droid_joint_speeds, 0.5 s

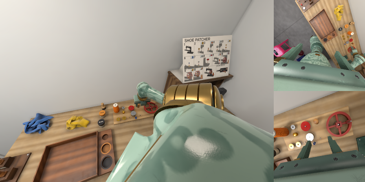R joints -22 37 23 123 70 -115 90, 286 -480 898, 17 -19 -97, -77 -64 0, 56. L joints 140 12 -100 76 -91 126 -160, 410 38 1367, 0 0 -100, 0 -100 0, 110. Torso joints 404. Base. Head -60 42. Camera 86 -73 1448, 37 -64 -67, -87 -50 0

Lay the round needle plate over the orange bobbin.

[0.34, -0.08, -0.48, -0.48, -0.44, 0.51, -0.50, 0.49, 0.00, 0.00, 0.00, 0.00, 0.00, 0.00, 0.00, 0.00, 0.000, 0.000, 0.000, 0.000, 0.00, 0.00]
